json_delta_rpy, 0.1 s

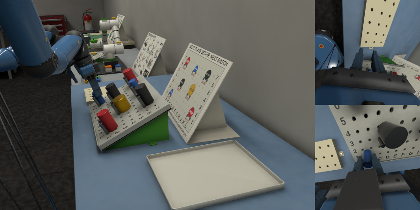R 441 131 105, 27 -11 -96, -35 -94 1, 29. L 435 308 128, 40 -15 -91, 85 -31 42, 27. Base. Camera -27 -945 474, 54 76 -36, 81 -59 -4

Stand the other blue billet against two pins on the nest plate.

{"right": {"grip": 0.68}}
